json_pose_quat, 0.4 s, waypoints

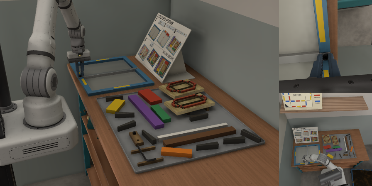R 302 412 34, -1 -1 -100, -100 3 1, 12. Base. Camera -35 -1199 692, 35 83 -43, 92 -39 -1
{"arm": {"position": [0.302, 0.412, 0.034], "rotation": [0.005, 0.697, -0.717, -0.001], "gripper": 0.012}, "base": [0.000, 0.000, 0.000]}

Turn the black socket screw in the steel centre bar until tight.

{"arm": {"position": [0.302, 0.412, 0.035], "rotation": [0.007, 0.581, -0.814, 0.000], "gripper": 0.002}}
